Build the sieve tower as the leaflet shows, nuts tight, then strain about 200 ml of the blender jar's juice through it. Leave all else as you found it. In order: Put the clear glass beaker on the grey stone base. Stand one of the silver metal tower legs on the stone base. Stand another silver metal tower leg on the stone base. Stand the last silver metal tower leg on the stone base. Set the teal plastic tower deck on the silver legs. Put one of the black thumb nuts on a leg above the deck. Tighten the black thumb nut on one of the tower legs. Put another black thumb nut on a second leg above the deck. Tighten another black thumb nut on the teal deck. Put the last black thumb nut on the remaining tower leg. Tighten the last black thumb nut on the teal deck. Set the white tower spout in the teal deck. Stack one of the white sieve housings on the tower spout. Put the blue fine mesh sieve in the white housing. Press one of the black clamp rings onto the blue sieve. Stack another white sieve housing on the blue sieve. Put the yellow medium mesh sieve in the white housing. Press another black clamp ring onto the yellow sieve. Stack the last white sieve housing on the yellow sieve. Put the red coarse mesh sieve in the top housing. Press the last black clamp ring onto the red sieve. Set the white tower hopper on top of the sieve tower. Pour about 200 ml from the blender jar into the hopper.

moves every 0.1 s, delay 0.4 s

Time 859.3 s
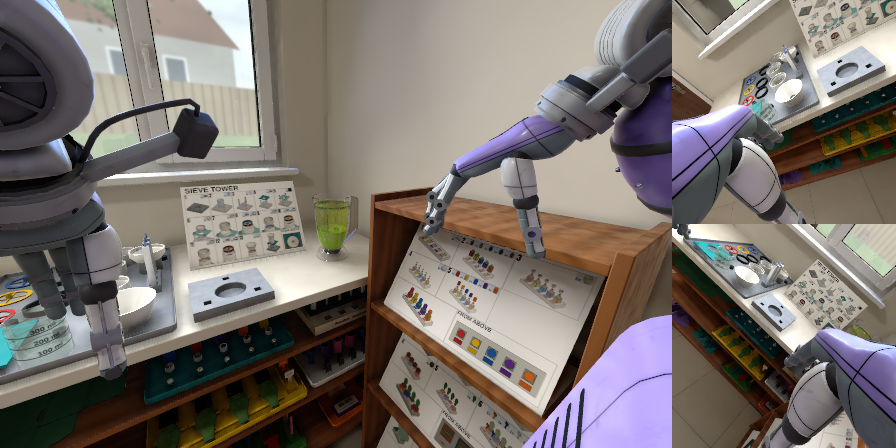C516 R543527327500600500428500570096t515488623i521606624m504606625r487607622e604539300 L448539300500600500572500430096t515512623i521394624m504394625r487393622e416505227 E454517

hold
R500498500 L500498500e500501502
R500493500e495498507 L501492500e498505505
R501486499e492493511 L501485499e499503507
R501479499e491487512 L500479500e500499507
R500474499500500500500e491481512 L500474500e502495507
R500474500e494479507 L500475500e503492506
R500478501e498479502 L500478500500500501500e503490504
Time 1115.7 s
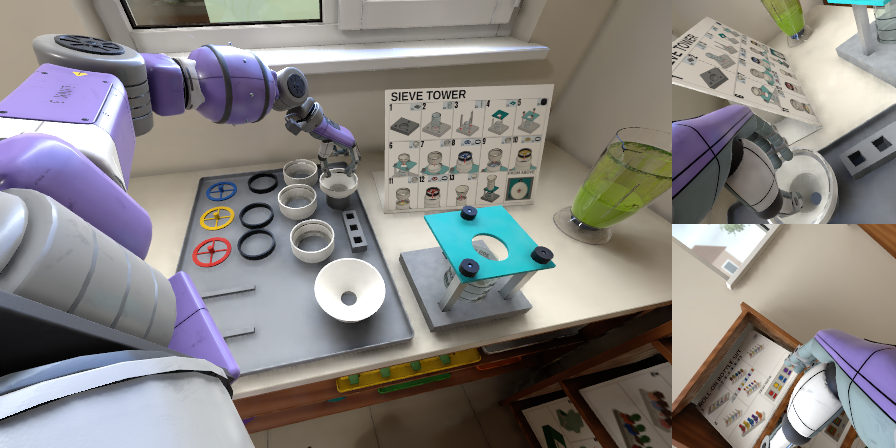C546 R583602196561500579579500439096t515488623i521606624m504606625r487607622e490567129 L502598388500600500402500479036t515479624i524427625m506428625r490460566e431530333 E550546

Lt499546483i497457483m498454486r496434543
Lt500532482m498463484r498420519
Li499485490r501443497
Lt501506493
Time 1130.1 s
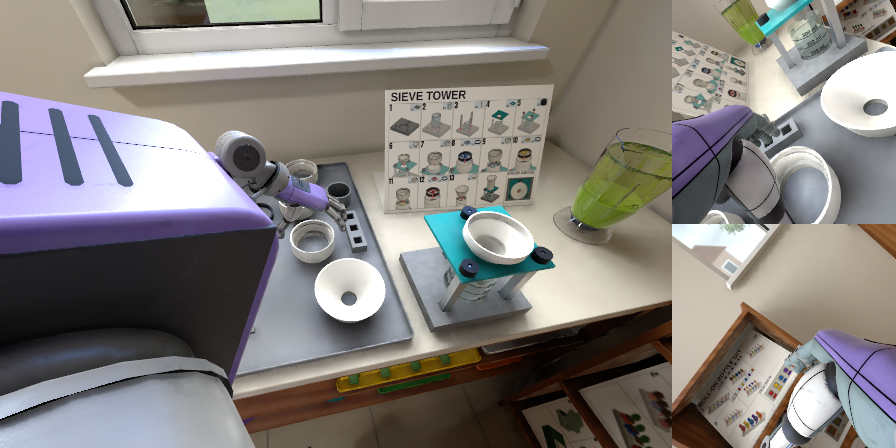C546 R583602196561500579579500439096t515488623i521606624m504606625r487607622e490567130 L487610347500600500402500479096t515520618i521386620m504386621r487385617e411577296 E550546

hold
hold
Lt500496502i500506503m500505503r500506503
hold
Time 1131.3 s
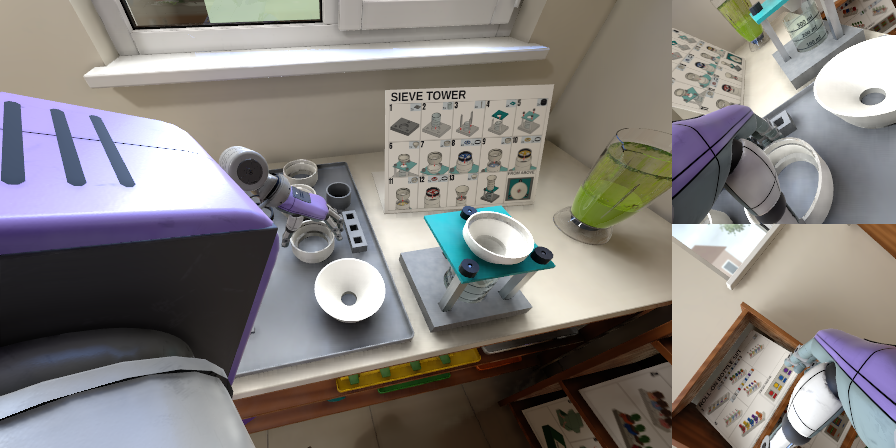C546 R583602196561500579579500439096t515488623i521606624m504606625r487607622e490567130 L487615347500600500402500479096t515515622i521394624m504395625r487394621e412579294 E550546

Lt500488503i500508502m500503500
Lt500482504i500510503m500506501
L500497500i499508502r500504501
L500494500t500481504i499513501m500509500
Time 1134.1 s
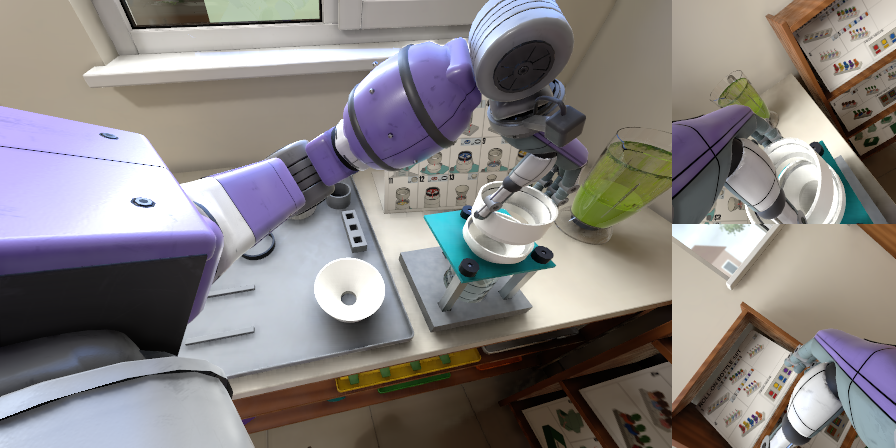C546 R583602196561500579579500439096t515488623i521606624m504606625r487607622e490567129 L566564319500600499402500479096t515511623i521400625m504398625r488402621e485562331 E550546

L501503499501501506500
L502505499502501509500
L502506499502500510500e510485502
L501505500501500508500e505484504
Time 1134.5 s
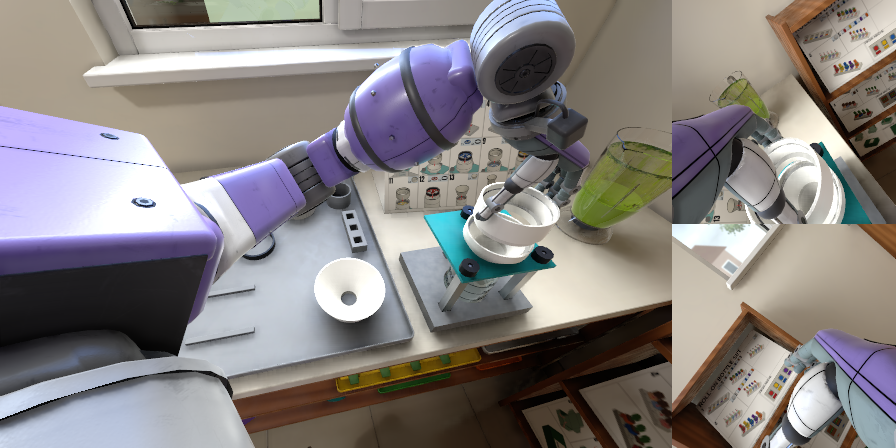C546 R583602196561500579579500439096t515488623i521606624m504606625r487607622e490567129 L566565319500600499402500479096t515511623i521400625m504399625r488402621e485562331 E550546

L500506500500500505500
L501507500
L502504501
L503501501
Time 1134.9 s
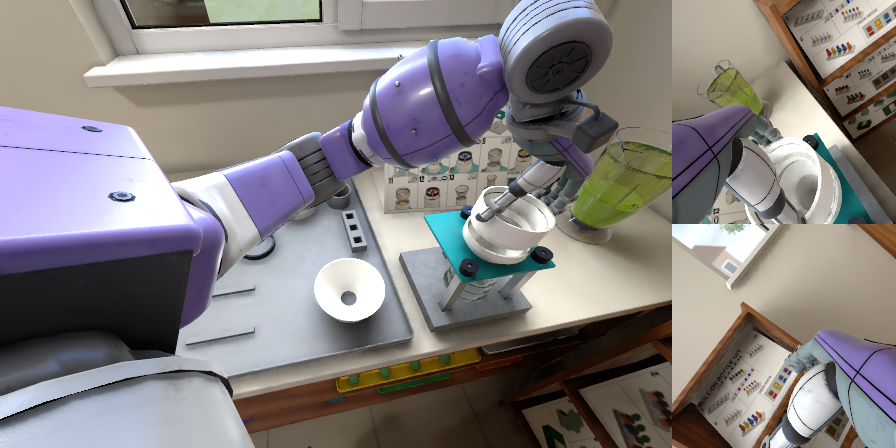C546 R583602196561500579579500439096t515488623i521606624m504606625r487607622e490567130 L566567318487599502403488480096t515511623i521400625m504398625r488402621e489559331 E550546

L503499501
L502500500501500498500
L499502499501500495500
L496504499501500493500
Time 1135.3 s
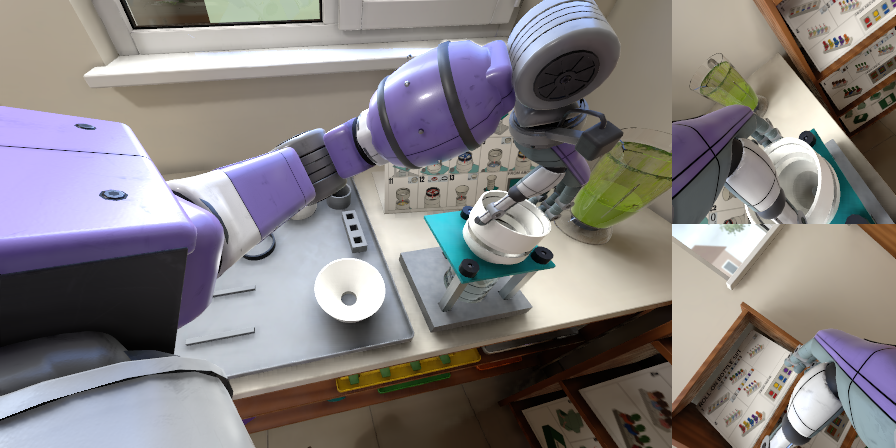C546 R583602196561500579579500439096t515488623i521606624m504606625r487607622e490567130 L567569319484599501403485480096t515511623i521400625m504398625r488402621e490557331 E550546

L495504500502500492500
L497504500502500493500
L498506499
L499506499
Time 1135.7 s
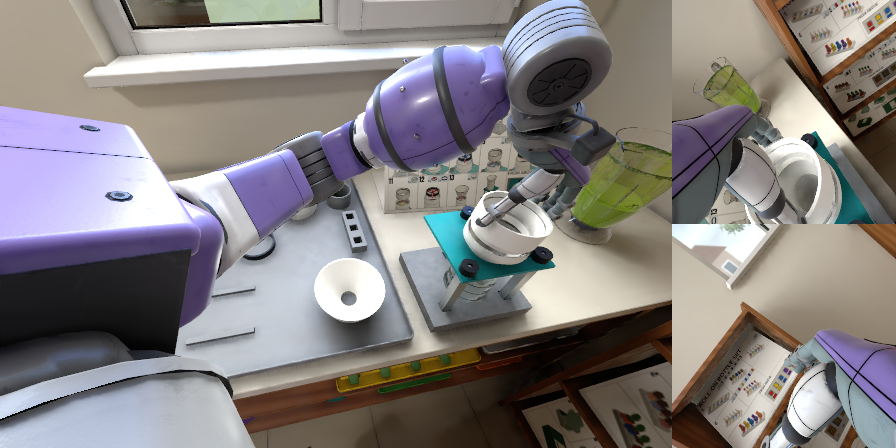C546 R583602196561500579579500439096t515488623i521606624m504606625r487607622e490567130 L567570319489599502403490480096t515511623i521400625m504399625r488402621e489558331 E550546

hold
hold
Lt499486503i499508501m501507500
Lt499495501i500503500m500503500r500501500
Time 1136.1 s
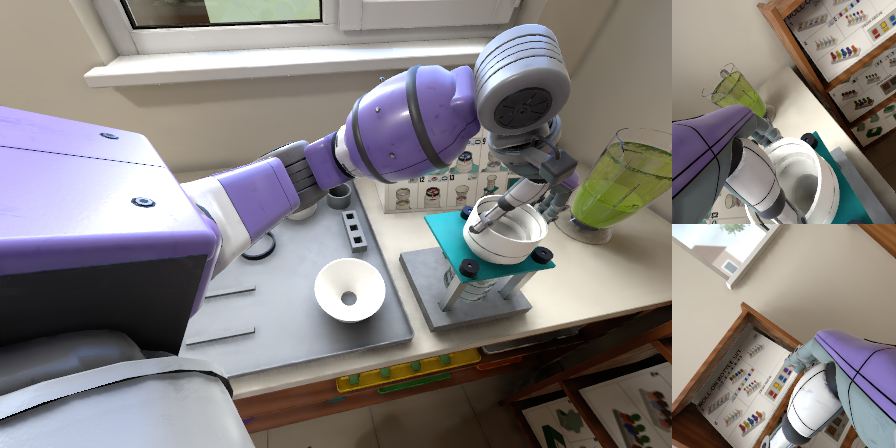C546 R583602196561500579579500439096t515488623i521606624m504606625r487607622e490567129 L566572318497600505402498480096t515511623i521400625m504399625r488402621e483562331 E550546

Lt500501500i500499500m500499500r500499500
Li500498500m500498500r500498500
Lt500501499i500498500m500498500r500498500
Lt500502499i500498500m500498500r500497500
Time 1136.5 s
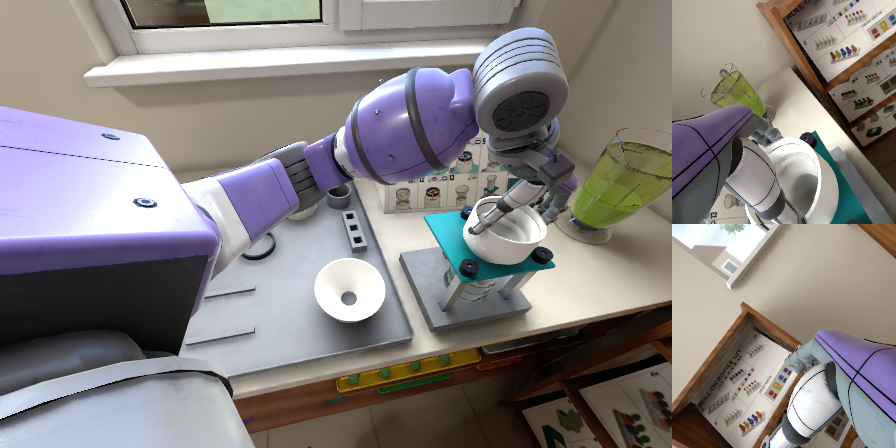C546 R583602196561500579579500439096t515488623i521606624m504606625r487607622e490567130 L566572318497600504402498480096t515511623i521400625m504399625r488402621e483562331 E550546

Lt500505498i500495500m500495500r500494500
Lt500509495i500489495m500490496r500487496
Lt500505497
Li500494497m500495497
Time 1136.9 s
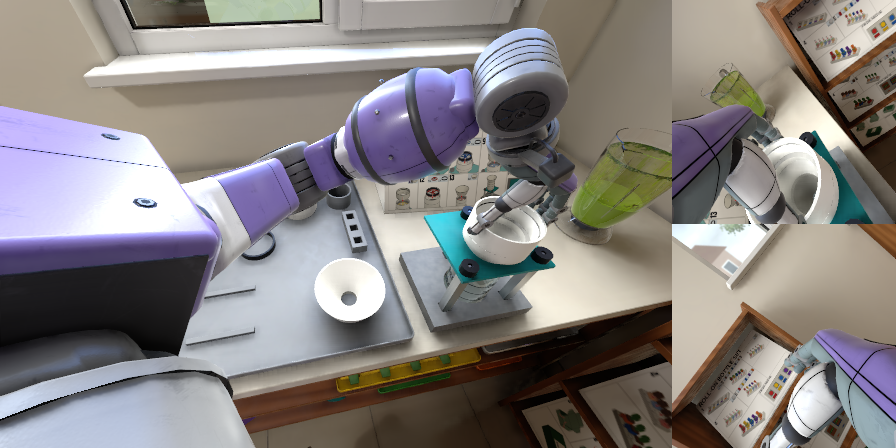C546 R583602196561500579579500439096t515488623i521606624m504606625r487607622e490567130 L566572318497600504402498480096t515513623i522398624m504396625r487400621e483562331 E550546

Lt502499500
Lt501499500
Lt501500500
Lt501501500
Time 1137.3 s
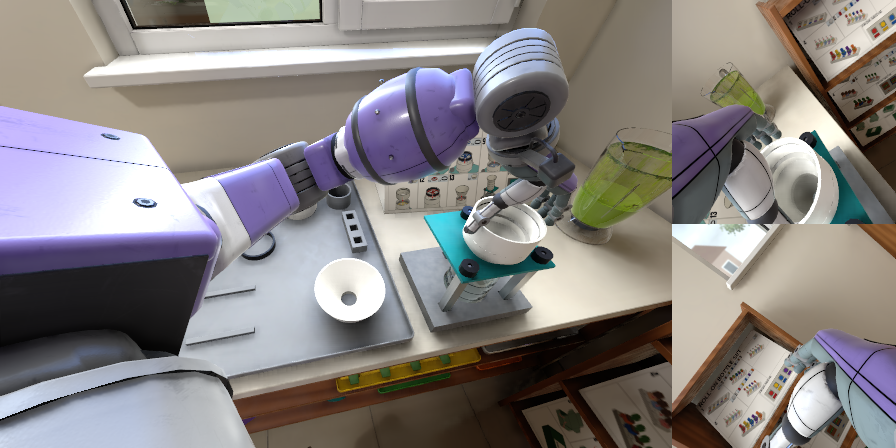C546 R583602196561500579579500439096t515488623i521606624m504606625r487607622e490567130 L566572318496600504402497480096t515520619i522388620m504387622r487388618e483562331 E550546

L500498500t499500500
L500485500
L500470500
L500474500
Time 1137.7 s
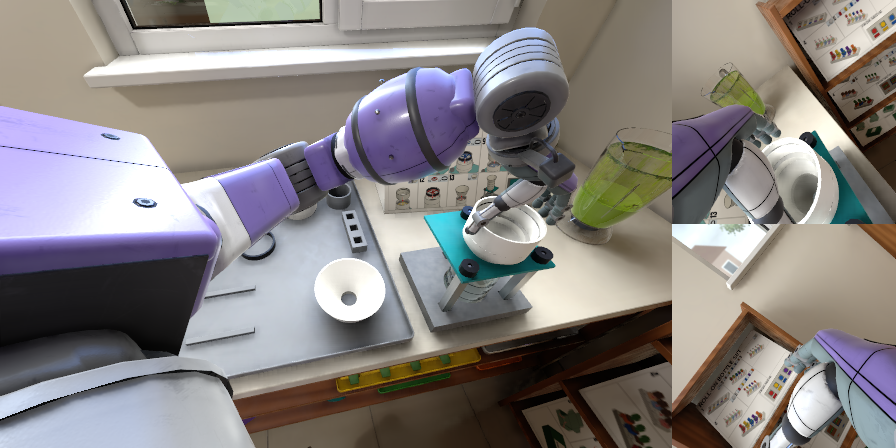C546 R583602196561500579579500439096t515488623i521606624m504606625r487607622e490567130 L566572318497600504402497480096t516519619i522387620m504387621r487386618e483562331 E550546

hold
hold
hold
L500500500
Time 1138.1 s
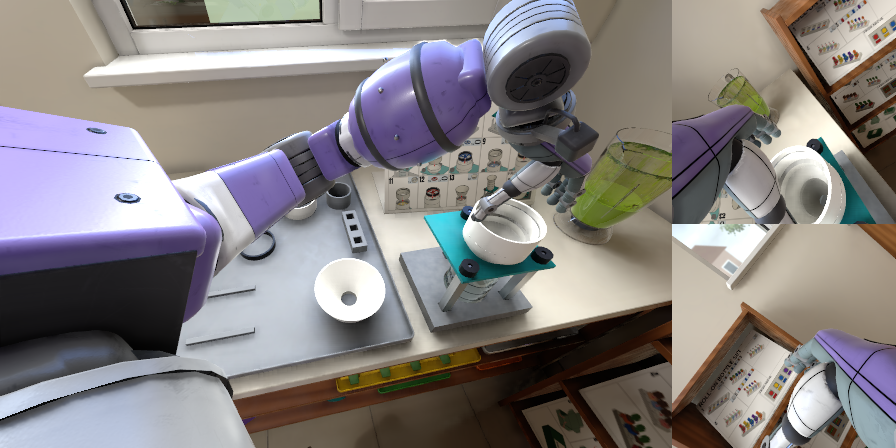C546 R583602196561500579579500439096t515488623i521606624m504606625r487607622e490567130 L566564318497600505402498480096t515519619i522387620m504387621r487386618e485559332 E550546

L499499501t500499501i499503502m500502501r500501501
L493496505t500493504i499508504m500508504r500507504
L485493512500498500500t500489505i500513505m500512504r500511504
L473495521499497500500t500489504i500513503m500512502r500512503
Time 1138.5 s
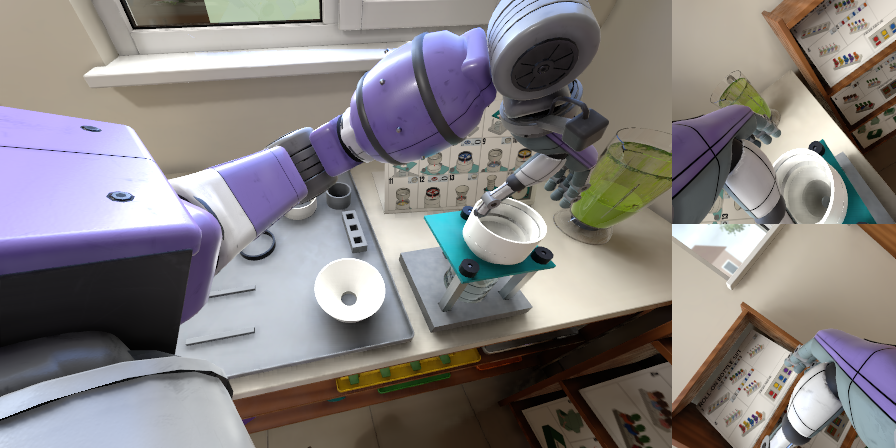C546 R583602196561500579579500439096t515488623i521606624m504606625r487607622e490567130 L566563318497600504402497480096t515519619i522387620m504387621r487386618e486558332 E550546

L462499530499496500500t500489502i500509502m500510501r500510501
L456505533499495499500i500508500m500512500r500512500
L455509533500495499500t500497500i500511500m500513500r500511500
L456513532500495500500t500497500i500511500m500512500r500511500
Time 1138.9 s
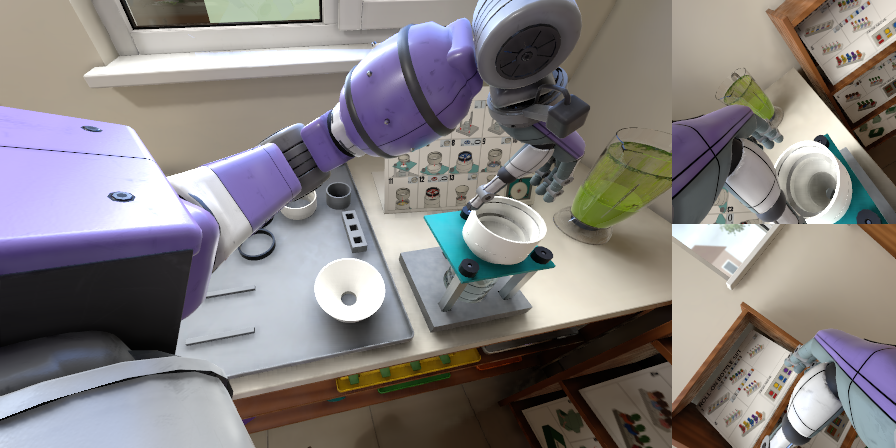C546 R583602196561500579579500439096t515488623i521606624m504606625r487607622e490567130 L561561322497600504403498478096t515511623i521397625m504396625r487395621e484557333 E550546

L457515530500495500500t500492500i500512500m500512500r500512500
L456517530499495500500t500489500i500512500m500512500r500512500
L455518530499495500500t500489500i500512500m500512500r500512500e439481488
L458517528500495500500t500489500i500511500m500510500r500511500e445471487
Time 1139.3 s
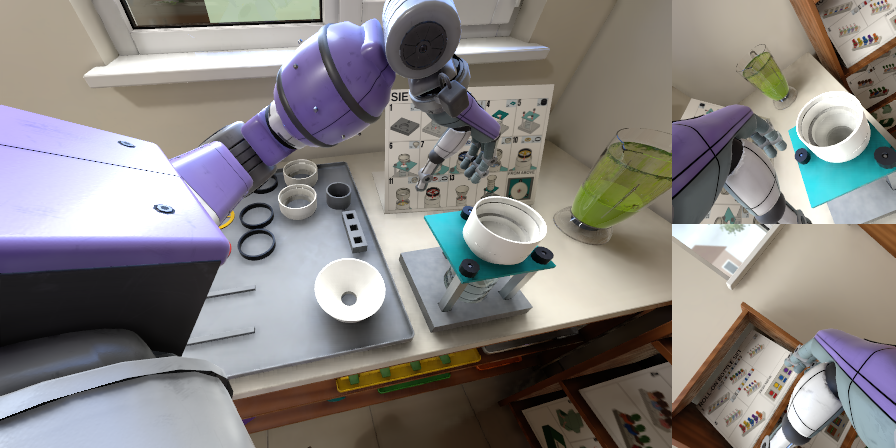C546 R583602196561500579579500439096t515488623i521606624m504606625r487607622e490567129 L543564336498600503404499471077t515503624i521410625m504411625r487409622e463558336 E550546

L461515525500496500500t500489500i500505500m500505500r500505500e448459485
L466513521500497500500t500489500i500504500m500503500r500504500e456433485
Re500500500 L472511517500497500500t500497500m500501500e470413486
L478509513t500492498i500507498m500504499e487426487
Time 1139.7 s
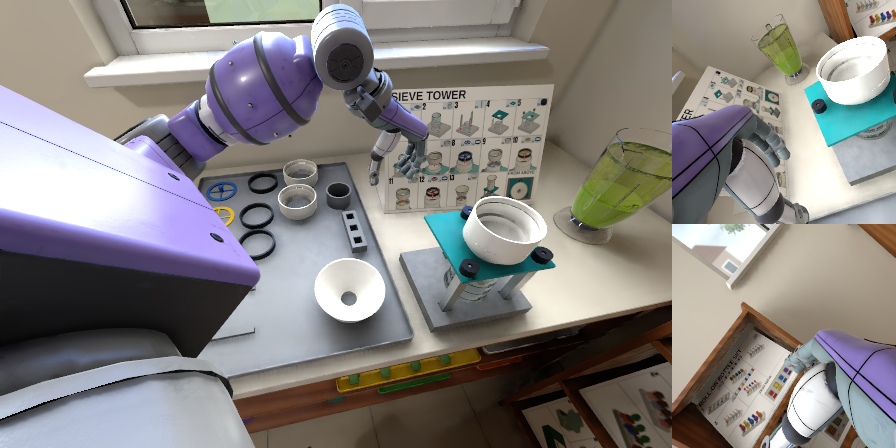C546 R583602196561500579579500439096t515488623i521606624m504606625r487607622e490567129 L524572349498600502407499464050t515491625i521425626m504426625r487424622e437553332 E550546

L478507514500497500500t500498500i500501500m500501500e493456488
L473510516500497500500t500495500i500502500m500501500e493473488
L463515521499496500500t501485497i500506499m500503499
L456517525499495500500t500499500i500499500m500499500
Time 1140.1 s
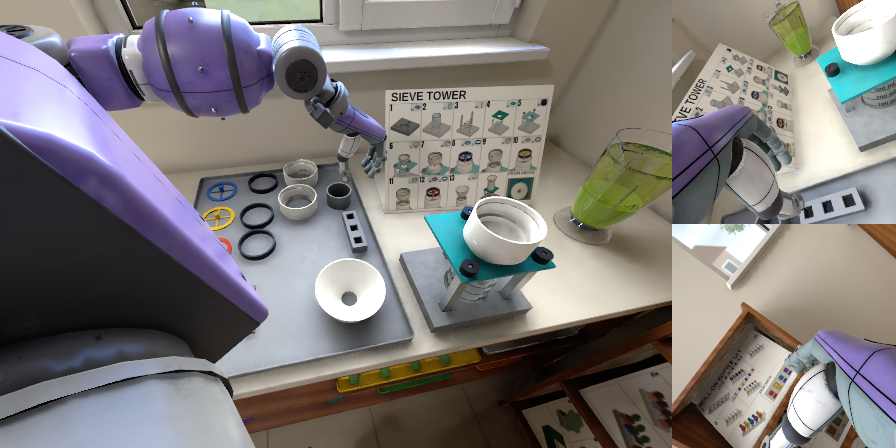C546 R583602196561500579579500439096t515488623i521606624m504606625r487607622e490567129 L511577357497600502408498460035t515481625i521431625m504430625r487430622e419526326 E550546

L453517526500495499500t499502501i500496501
L453517525500495499500i500494501
L452518524500495500500
L452519523500495501500t500501500
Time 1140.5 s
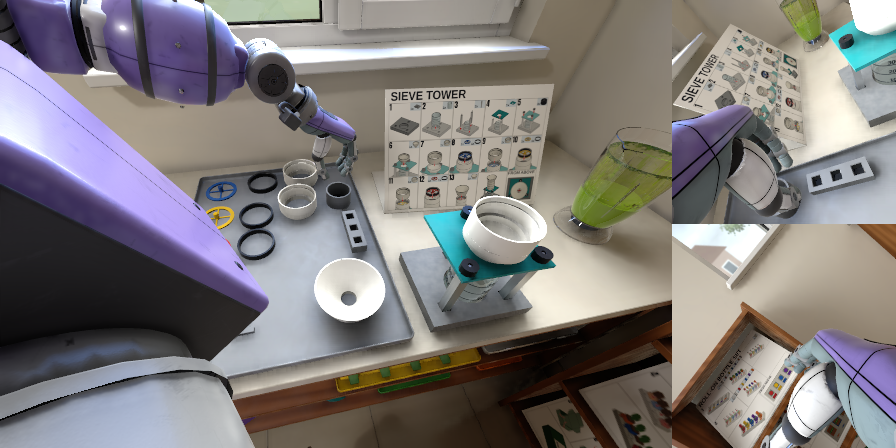C546 R583602196561500579579500439096t515488623i521606624m504606625r487607622e490567129 L497582365498600501410498456020t516470623i521437624m504433624r487430622e416511321 E550546

L453518522500496501500
L453518521500496500500
L451518522500495500500
L450518521500495500500
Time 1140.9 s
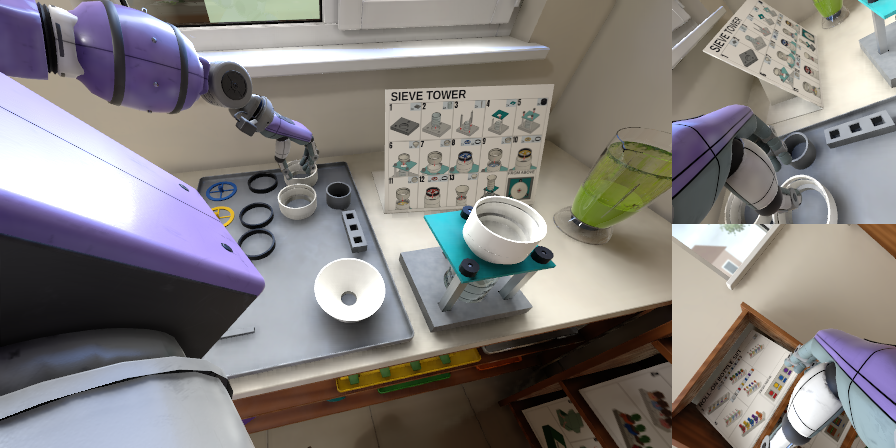C546 R583602196561500579579500439096t515488623i521606624m504606625r487607622e490567129 L477589376499600501414500449030t515475625i521431625m504431625r487430622e411510316 E550546

L451518520500496500500
L452518519500496500500
L450518520500495500500
L451518519500495500500
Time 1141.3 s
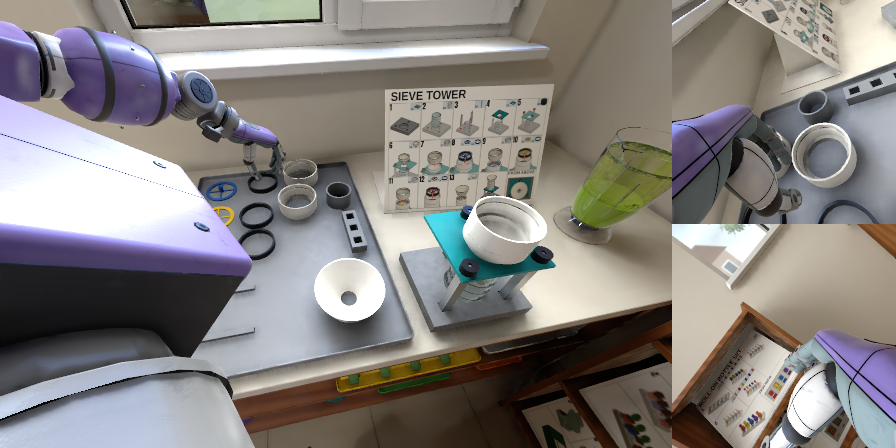C546 R583602196561500579579500439096t515488623i521606624m504606625r487607622e490567129 L456597385499600500418500443030t515476625i521431625m504431625r487430622e407515314 E550546

L450518518500495501500e508524512
Re500500500 L458516515500496501500e511524512
L475512510e511516510
Re500500501 L488509505500499501500e507510506
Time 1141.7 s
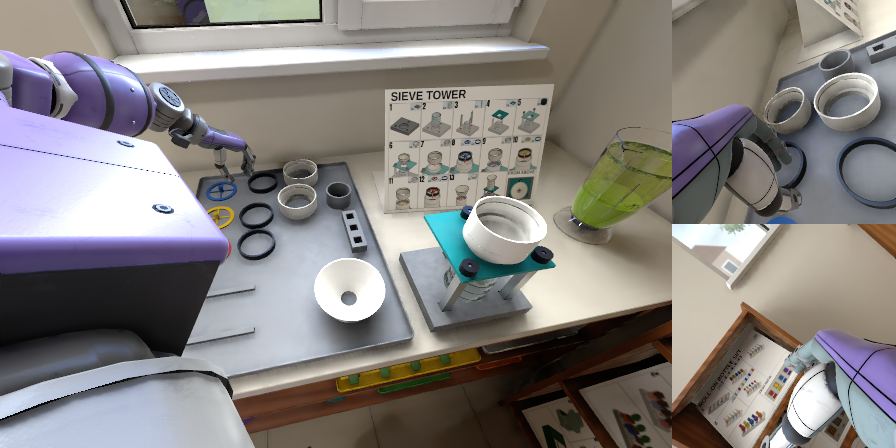C546 R583602196561500579579500439096t515488623i521606624m504606625r487607622e490567129 L435605394501600500422500437030t515476625i521431625m504431625r487430622e407523315 E550546

L491510502500499501500e505510503
L494507502e503509503
L496505501
hold
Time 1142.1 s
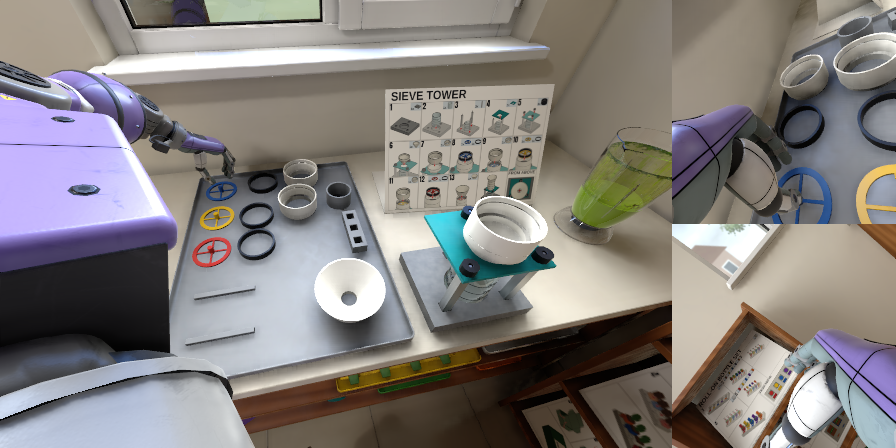C546 R583602196561500579579500439096t515488623i521606624m504606625r487607622e490567129 L421611399500600499425500434030t515476625i521431625m504431625r487430622e411531320 E550546

hold
hold
L499505500500499500500
L499509500
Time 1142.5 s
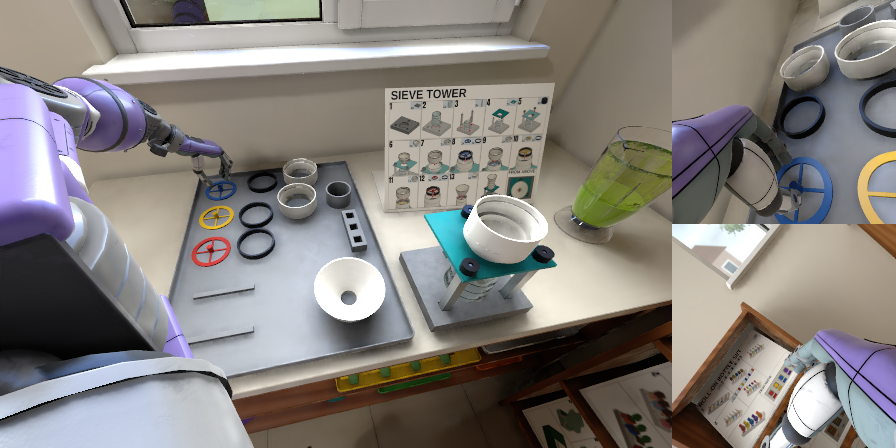C546 R582601196561500579579500439096t515488623i521606624m504606625r487607622e490566129 L418613400500600500425500434030t515476625i521431625m504431625r487430622e413534321 E550546

L500508500
L500505500
hold
hold
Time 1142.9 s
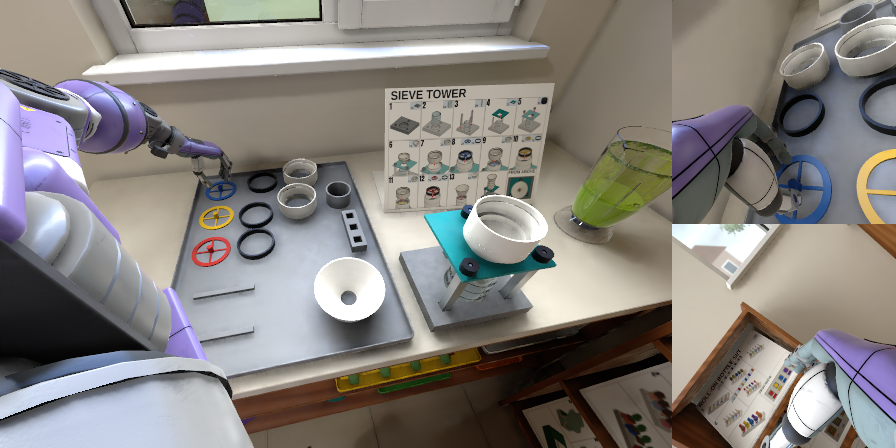C546 R582601196561500579579500439096t515488623i521606624m504606625r487607622e490566129 L418614400500600500426500433030t515476625i521431625m504431625r487430622e413535321 E550546

Lt500499500r500501500
Lt500494500i500505500m500504500r500505500
Lr500505500
Lt500494500i500505500m500504500r500506500
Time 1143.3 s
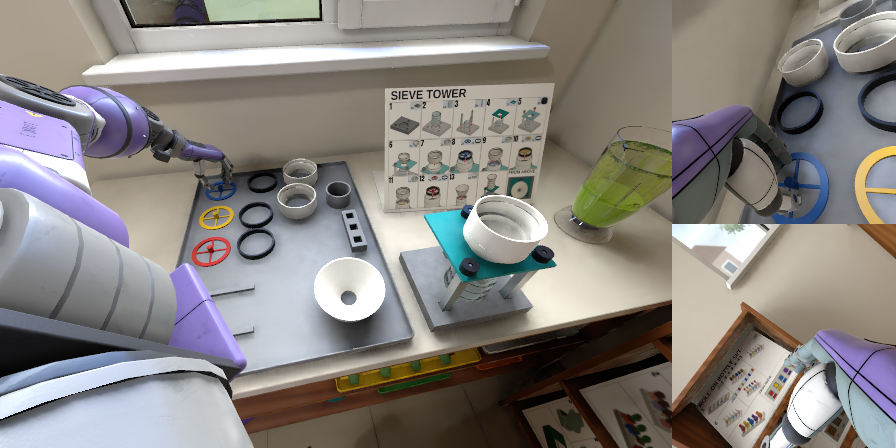C546 R582601196561500579579500439096t515488623i521606624m504606625r487607622e490566129 L418616400500600500426500433030t515476625i521431625m504431625r487430622e413537321 E550546

Lt500495500i500505500m500504500r500506500
Lt500495500i500505500m500504500r500506500
Lt500495500i500505500m500504500r500506500
Lt500495500i500505500m500504500r500506500
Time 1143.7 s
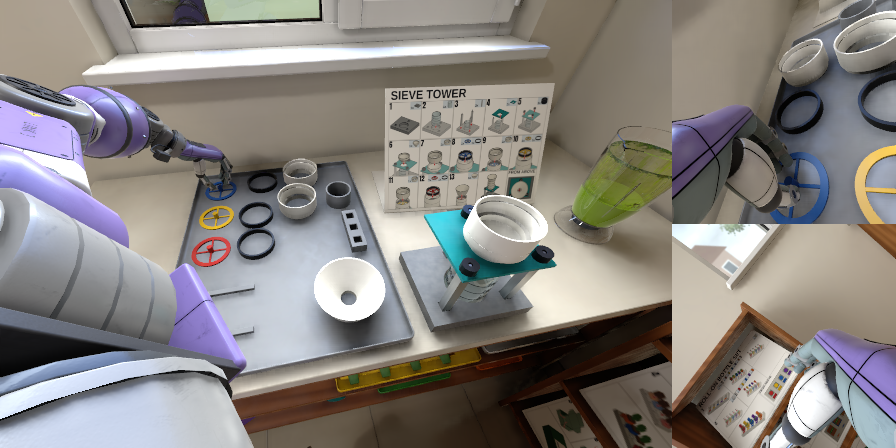C546 R582601196561500579579500439096t515488623i521606624m504606625r487607622e490566129 L418616400500600500426500433021t515471625i521435625m504434625r487435622e413537321 E550546

Lt500495500i500505500m500504500r500506500
Lt500495500i500506500m500505500r500506500
Lt500495500i500506500m500505500
Lt500496500i500505500m500505500
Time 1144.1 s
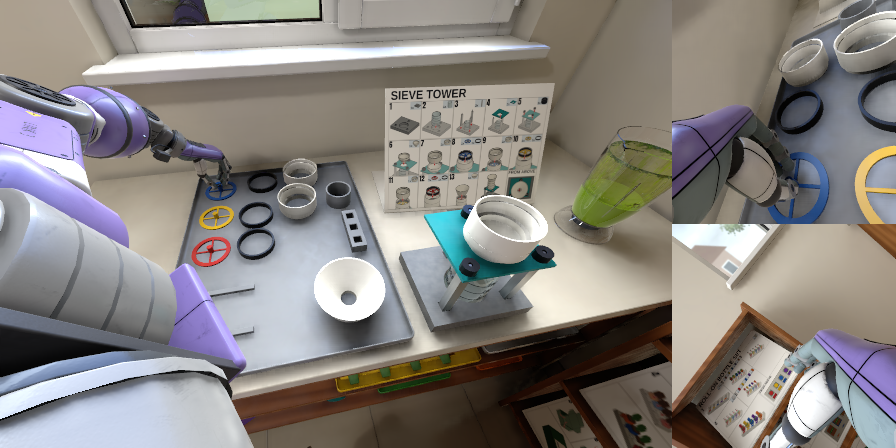C546 R582601196561500579579500439096t515488623i521606624m504606625r487607622e490566129 L418616400500600500426500433010t515465625i521441626m504439625r487442622e413537321 E550546

Lm500505500
L500498500t500497499i500503499m500500499r500503500
L500494500t501493497i500505498m500500499
L505486497500501500500m500501499r500500499
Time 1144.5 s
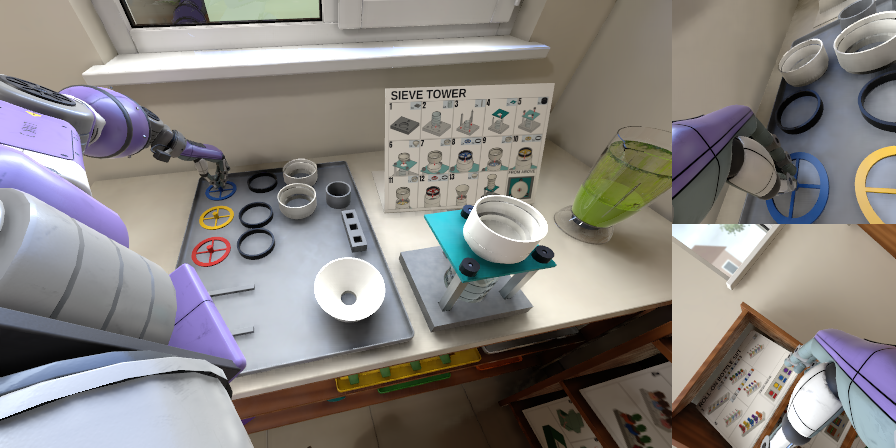C546 R582601196561500579579500439096t515488623i521606624m504606625r487607622e490566129 L418616400500600500426500433000t515459625i521447626m504445625r487449622e413537321 E550546

L511476494t501492497i499505498
L514470492500502500500t501491498i499506498m500502500r500498500
L525473486500504500500t501490497i499507498
L538478480500505500500t501489496m500502499
